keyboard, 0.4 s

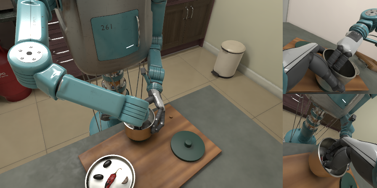R -7 564 415, 1 100 0, 24 0 97, 27, tips 14 26 124, 23 68 125, 7 68 125. L 7 557 419, -65 34 -68, -72 1 69, 96, tips 16 23 118, 22 -104 125, 5 -99 127. Base. Camera 633, 0 70 71, 100 0 0

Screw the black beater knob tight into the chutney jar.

R> d1 w1 q46 L> x2
